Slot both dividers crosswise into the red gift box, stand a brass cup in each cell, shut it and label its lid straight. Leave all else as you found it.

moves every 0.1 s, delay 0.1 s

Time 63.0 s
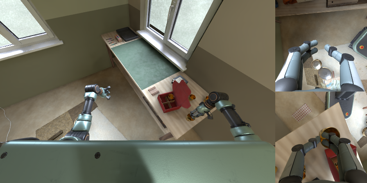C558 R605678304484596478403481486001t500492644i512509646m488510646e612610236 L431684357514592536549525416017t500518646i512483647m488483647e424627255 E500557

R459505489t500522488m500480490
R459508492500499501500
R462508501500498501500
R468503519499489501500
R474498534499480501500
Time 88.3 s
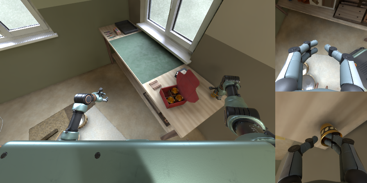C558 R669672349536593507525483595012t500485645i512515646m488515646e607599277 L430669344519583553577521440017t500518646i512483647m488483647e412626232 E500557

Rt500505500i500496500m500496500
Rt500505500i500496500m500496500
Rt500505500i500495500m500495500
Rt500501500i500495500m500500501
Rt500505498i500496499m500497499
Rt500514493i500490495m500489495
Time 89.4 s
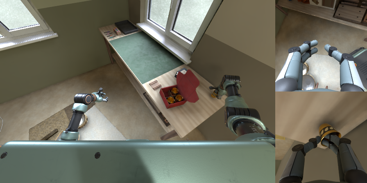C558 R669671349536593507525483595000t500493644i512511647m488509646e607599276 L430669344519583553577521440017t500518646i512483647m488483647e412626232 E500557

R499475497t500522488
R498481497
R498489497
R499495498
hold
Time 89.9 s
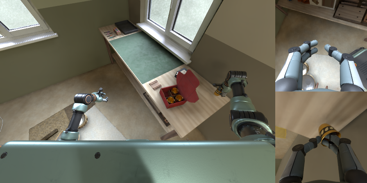C558 R669661349536593507525483595000t500493644i512511647m488509646e611598273 L430669344519583553577521440017t500518646i512483647m488483647e412626232 E500557

hold
hold
R493499493501498500500
R487500488501495500500
R480501481501492500500
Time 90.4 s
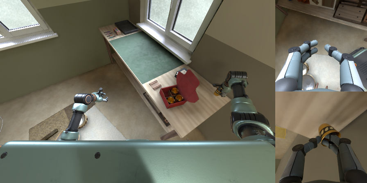C558 R667661347535593509522483596000t500493644i512511647m488509646e612600268 L430670344519583553577521440017t500518646i512483647m488483647e412626232 E500557

R472502475501489500500
R467503471502488500500t500521488i500479489
R465503469502487501500
R463504468501485501500
R463504468501485501500
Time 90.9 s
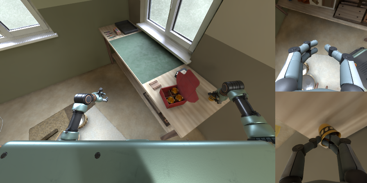C558 R651663334532593518501480598000t500493644i512511647m488509646e620601246 L430669344519583553577521440017t500518646i512483647m488483647e412626232 E500557

R462503468502486501500
R460503467502486501500
R460502469501488501500
R458501470501489501500
R457499472501492500500
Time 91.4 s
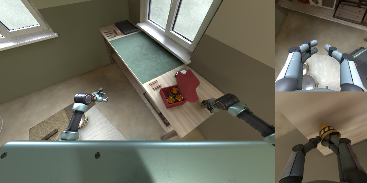C558 R630665318525593528477478595000t500493644i512511647m488509646e631584229 L430669344519583553577521440017t500518646i512483647m488483647e412626233 E500557

R456498475500495500500
R456497477500497501500
R456496479500498501500
R456492483501497500500
R458488488501494500500
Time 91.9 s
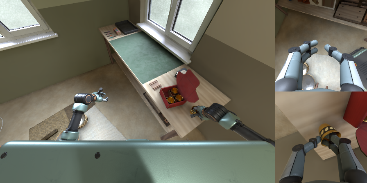C558 R606664306523593530469477592000t500493644i512511647m488509646e629585221 L430669344519583553577521440017t500518646i512483647m488483647e412626232 E500557

R462482497501490500500
R465478507501485500500
R469478518501482501500
R473480526502482501500
R477486534502484500500
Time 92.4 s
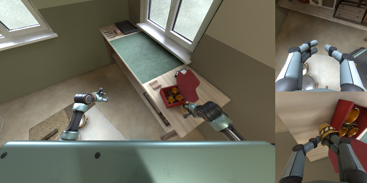C558 R587653310513592537448475581000t500493644i512511647m488509646e617601216 L430670344519583553577521440017t500518646i512483647m488483647e413627233 E500557

R478492540501484500500
R478496543500485500500
R478498544501486499500t500520489i500478488
R477498545501486499500
R478498544501486500500
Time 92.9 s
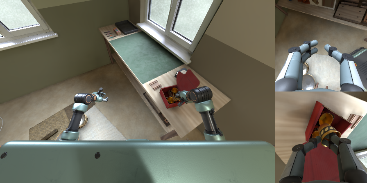C558 R574649335501591541426474562000t500493644i512510646m488509646e585626238 L430669344519583553577521440017t500518646i512483647m488483647e413627233 E500557

R480499541501486500500
R483502536501488499500
R488508523501493499500
R494513508500497500500
R499510500
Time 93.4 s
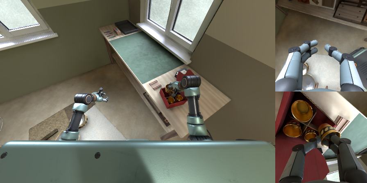C558 R567651350495591541416474548000t500493644i512510646m488509646e573628252 L430670344519583553577521440017t500518646i512483647m488483647e413627232 E500557

R500504498501500500500
hold
hold
hold
hold
R499500499
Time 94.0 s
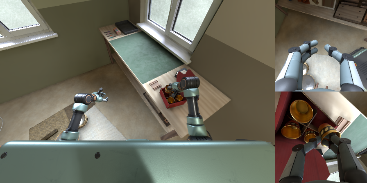C558 R567653351494591541416473547000t500493644i512510646m488509646e573628251 L430669344519583553577521440017t500518646i512483647m488483647e413627232 E500557

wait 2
R499505499
R500512499501500500500
R500519499
R500524499501500499500
R500526499
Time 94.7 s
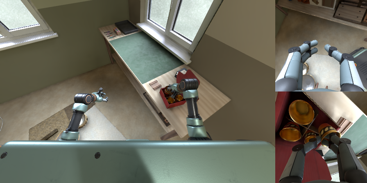C558 R567659351495591542416473547000t500493644i512510646m488509646e572629249 L430669344519583553577521440017t500518646i512483647m488483647e413627232 E500557

R499526499501500500500
R499522499
R499516499
R499510498
R499505498t500515493i500483492m500486494
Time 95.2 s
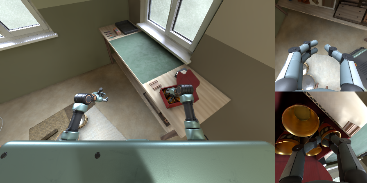C558 R567670351495590543416473547000t500493644i512510646m488509646e571629246 L430669344519583553577521440017t500518646i512483647m488483647e413627232 E500557

R499502499t500505498i500494498m500495498
Rt500499500i500501500m500501500
Rt500498500i500502500m500502500
Rt500497500i500503500m500503500
Ri500503500m500503500
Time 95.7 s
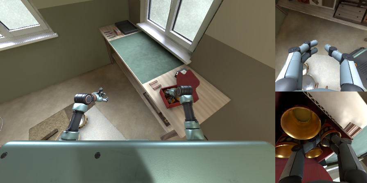C558 R568672351495590543416473547006t500490645i512513647m488512646e571629246 L430670344519583553577521440017t500518646i512483647m488483647e413627232 E500557

Rm500503500
Rm500502500
Rm500500499
Rm500499500
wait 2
R499494499
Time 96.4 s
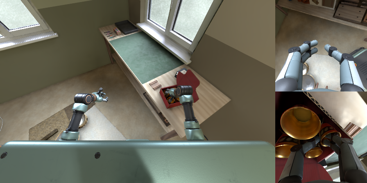C558 R568672351495590543416473547009t500488645i512515647m488513646e571629246 L430670344519583553577521440017t500518646i512483647m488483647e413627232 E500557

R499487499
R499476499t500498500i500499500
R499468498500501501500t500495500i500502500m500503500
R499470495500508506500t500495500
R499480492500516512500t500496500m500503500
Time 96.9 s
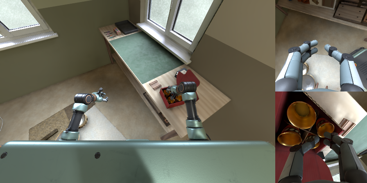C558 R568659350493590543420470551014t500485645i512516647m488515646e574628248 L430670344519583553577521440017t500518646i512483647m488483647e413627232 E500557

R500489490499520516500m500502500
R500494489499521517500
R500497491500517514500t500499500
R499499494500511509500
R499500496500505504500
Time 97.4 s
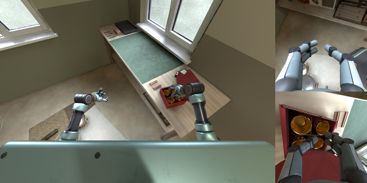C558 R568655346485588545450454573017t500482645i512517647m488517646e583627243 L430669344519583553577521440017t500518646i512483647m488483647e413627233 E500557

hold
hold
hold
B501502496
B503506489
B506511481
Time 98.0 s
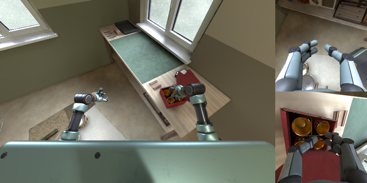C558 R568655346485588546451453574018t500482645i512517647m488517646e584626242 L430669344519583553577521440017t500518646i512483647m488483647e413627233 E500557

B508516473
B510520466
B512524458
B515528451
B517531444
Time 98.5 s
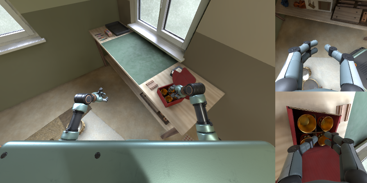C558 R567655346485588546451453573018t500482645i512517647m488517646e582626241 L429669344519583553577521440017t500518646i512483647m488483647e411626235 E500557

B519534439
B520537434
B522539430
B524541426
B525543423
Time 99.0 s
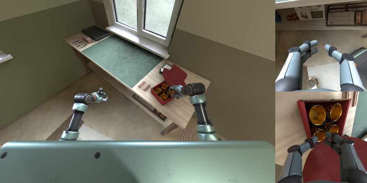C558 R568655346485588546451453573018t500482645i512517647m488517646e584626243 L430669344519583553577521440017t500518646i512483647m488483647e413627233 E500557

B525544420
B525545419
B527545417
B527546416
B526545418
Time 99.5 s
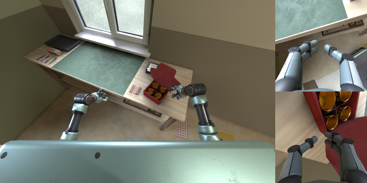C558 R569655344485588546451453573018t500482645i512517647m488517646e586625237 L431669342519583553577521440017t500518646i512483647m488483647e413626233 E500557

B525544421
B525544421
B524542425
B523541427
B521538432
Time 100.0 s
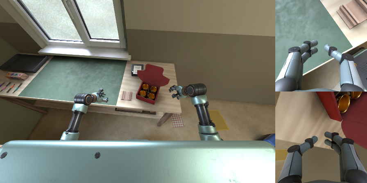C558 R569655344485588546451453573018t500482645i512517647m488517646e586625238 L431669342519583553577521440017t500518646i512483647m488483647e413626233 E500557

B520535437
B518531443
B516529448
B513524456
B511521462
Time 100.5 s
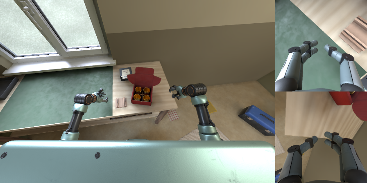C558 R569655344485588546451453573018t500482645i512517647m488517646e587625237 L431669342519583553577521440017t500518646i512483647m488483647e414626231 E500557

B508517471
B505513478
B503509486
B502504493
hold
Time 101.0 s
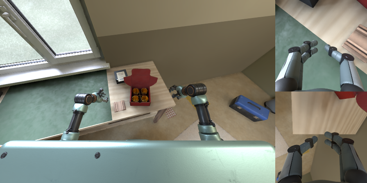C558 R571654346485587546451453573018t500482645i512517647m488517646e592625243 L433669344519582553577521440017t500518646i512483647m488483647e420627233 E500557

hold
hold
hold
hold
hold
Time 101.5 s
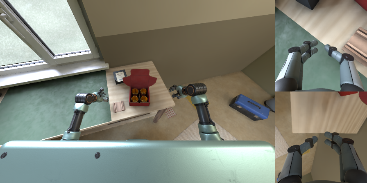C558 R571655346485588546451453573018t500482645i512517647m488517646e590625242 L433669344519583553577521440017t500518646i512483647m488483647e418627232 E500557

hold
hold
hold
R495499498498501504500 L504495501500502498500
R489500499495502509500 L509489504501505497500
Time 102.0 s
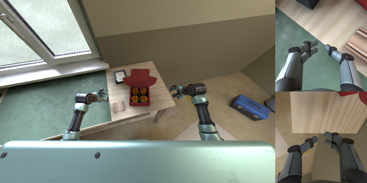C558 R571655346485588546451453573018t500482645i512517647m488517646e590625242 L433669344519583553577521440017t500518646i512483647m488483647e418627232 E500557

R481501500491504516500 L517480509501509494500
R473501499487507522500 L524472512501512491500
R468501499484508526500 L528466515502515488500
R465501499484507528500 L529464516502516487500
R466501499485507527500 L528464515502516487500
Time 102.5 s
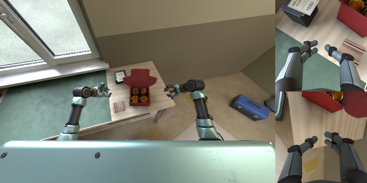C558 R558655345460586531474457586018t500482645i512517647m488517646e587625249 L443657349539577549567513427017t500518646i512483647m488483647e416626241 E500557

R466501498484508527500 L529462514502517487500
R465501498484508528500 L529461513502518486500
R465502498484507528500 L528461512502518485500
R467502498485507526500 L527465512502517485500
R470502498486507524500 L527468512503516485500
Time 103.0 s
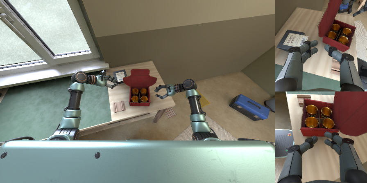C558 R535655344421560515506483598018t500482645i512517647m488517646e580626255 L460635358574560532539501408017t500518646i512483647m488483647e418621263 E500557

R477502498490505519500 L529472513503517485500
R485501498494503512500 L530477514502517485500
R494501498497502506500 L530482514502516486500
L526487512502514487500
L520490508502511490500
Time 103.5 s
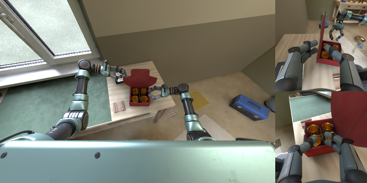C558 R525656344410541514515500599018t500482645i512517647m488517646e577627255 L474623365592537510512498401017t500518646i512483647m488483647e427615279 E500557

R501499499 L513493504501507494500
L507497500501503498500
L502499498
hold
hold
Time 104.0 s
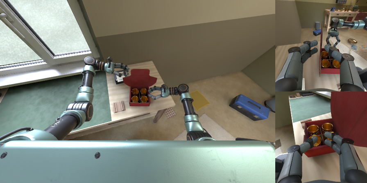C558 R525656344410541514515500599018t500482645i512517647m488517646e576627255 L480619367596527500500500400017t500518646i512483647m488483647e431610287 E500557

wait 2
R502500499 L502499498
R503500499 L503498498
hold
L502499498
hold
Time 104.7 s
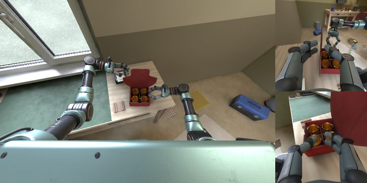C558 R526656344410541514515500599018t500482645i512517647m488517646e577627255 L481619367596528500500500400017t500518646i512483647m488483647e431610287 E500557

hold
R501501499 L504499498
R501503499 L507500498
R501507498 L512500498
R500510498 L516500498
R500510498 L518500498499500500500
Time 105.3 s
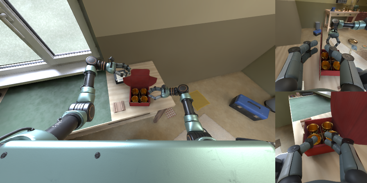C558 R526658344410541514515500599018t500482645i512517647m488517646e577627255 L484619367596528500500500400017t500518646i512483647m488483647e433611287 E500557

R500509499 L517500498
R500507499 L513499498
R500505499 L508499498
R501504498 L505500498
R502504498499500499500m500501501
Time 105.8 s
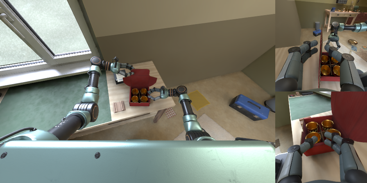C558 R525661344410540515515499599017t500482645i512517647m488516646e575627256 L490619367596527500500499400017t500518646i512483647m488483647e438611287 E500557

Rm500501501 L501500499
Rm500502501 Lt500495500i500505500m500505500
Lt500494500i500506500m500506500
Li500506500
Rm500503502 Lt500494500i500506500m500506500
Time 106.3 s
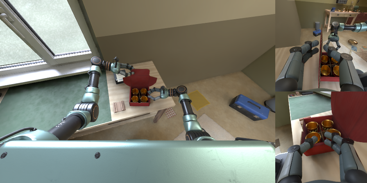C558 R525661345410540514515499599017t500482645i512517647m488516646e575627256 L490619367596527500500499400008t500513646i512488647m488488647e438611287 E500557

Lt500494500i500506500m500506500
Lt500494500i500506500m500506500
Lt500496498i500504498m500504498
Rm500504501 Lt500488493i500510495m500510495
Lt500480488i500516491m500516491
Lt500478487i500517491m500517491
